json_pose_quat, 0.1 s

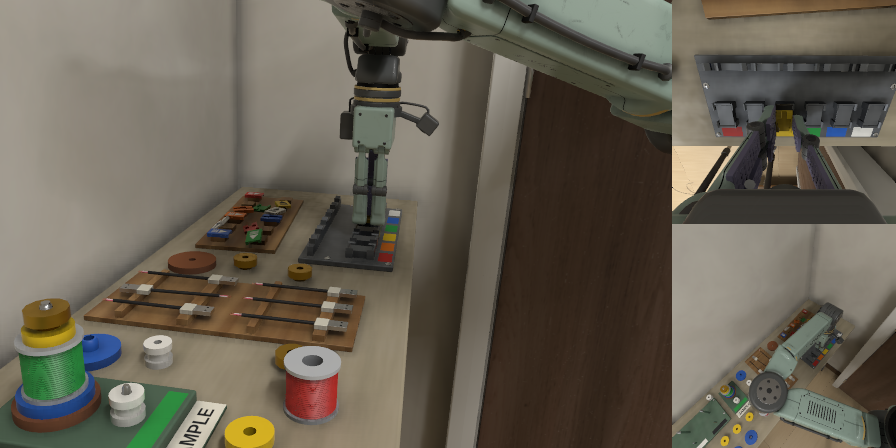R 595 -152 49, 0 -1 -100, 14 -99 0, 20. Base. Camera 420 617 276, 27 -91 -30, -96 -29 4
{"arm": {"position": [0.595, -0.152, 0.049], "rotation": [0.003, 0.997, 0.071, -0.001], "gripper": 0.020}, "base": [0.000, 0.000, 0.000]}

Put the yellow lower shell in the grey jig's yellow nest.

{"arm": {"position": [0.596, -0.153, 0.046], "gripper": 0.013}}
